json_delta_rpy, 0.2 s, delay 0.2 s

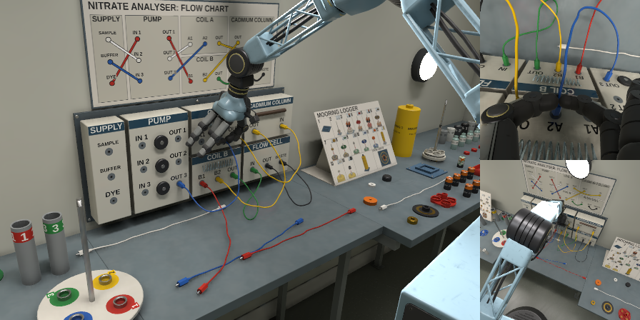R 909 -93 239, 30 0 -95, 3 100 0, 0, tips 0 -14 158, 30 115 165, 0 8 160, -30 115 165. Base. Camera 13 701 652, 67 -65 -37, -68 -73 3

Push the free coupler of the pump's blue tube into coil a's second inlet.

{"arm": {"position": {"x": 5.3, "y": 0.5, "z": 0.5}, "thumb": {"thumb_x": 0.0, "thumb_y": 2.5, "thumb_z": -1.2}, "middle": {"middle_x": 0.0, "middle_y": -2.5, "middle_z": -1.8}}}
